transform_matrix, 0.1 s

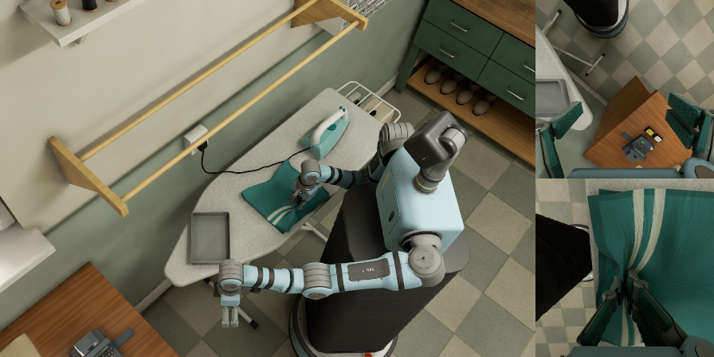R 290 -228 907, 5 1 -100, 71 -70 3, 5. L 552 212 1078, 0 0 -100, 0 100 0, 120. Camera 568 733 2571, -8 -54 -84, -100 4 7
right matrix: 0.703 0.709 0.053 0.290 0.709 -0.705 0.014 -0.228 0.048 0.028 -0.998 0.907; gripper: 0.005
left matrix: -1.000 0.000 0.000 0.552 0.000 1.000 0.000 0.212 0.000 0.000 -1.000 1.078; gripper: 0.120

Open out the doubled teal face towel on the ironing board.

right matrix: 0.682 0.694 0.230 0.297 0.707 -0.706 0.033 -0.240 0.185 0.140 -0.973 0.928; gripper: 0.000
